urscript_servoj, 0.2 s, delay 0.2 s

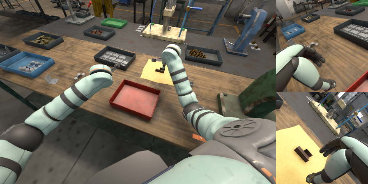R joints 31 29 11 98 33 -109 68, 551 -444 131, 13 -11 -98, 76 -63 17, 56, tips 13 5 105, 18 73 105, 4 74 105. L joints 65 12 -53 88 50 -111 147, 551 -72 145, 27 -42 -87, -84 -54 0, 45, tips 13 -11 105, 18 -68 105, 4 -68 105. Torso joints 297. Camera 103 -35 561, 56 -29 -77, -42 -91 3
servoj([0.5348, 0.4989, 0.1876, 1.7149, 0.5706, -1.8968, 1.1798]) # right
rq_move(79) # right
set_thumb([0.013, 0.005, 0.105]) # right
set_index([0.018, 0.073, 0.105]) # right
set_middle([0.004, 0.074, 0.105]) # right
servoj([1.1338, 0.2108, -0.9173, 1.5392, 0.8762, -1.9346, 2.5711]) # left
rq_move(114) # left
set_thumb([0.013, -0.011, 0.105]) # left
set_index([0.018, -0.068, 0.105]) # left
set_middle([0.004, -0.068, 0.105]) # left
set_torso([0.297])

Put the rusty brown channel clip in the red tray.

servoj([0.5683, 0.4267, 0.2796, 1.7793, 0.5345, -1.9484, 1.1095]) # right
rq_move(78) # right
set_index([0.018, 0.074, 0.105]) # right
servoj([1.1494, 0.2121, -0.8845, 1.5964, 0.8942, -2.0161, 2.5966]) # left
set_thumb([0.013, -0.010, 0.105]) # left
set_torso([0.256])
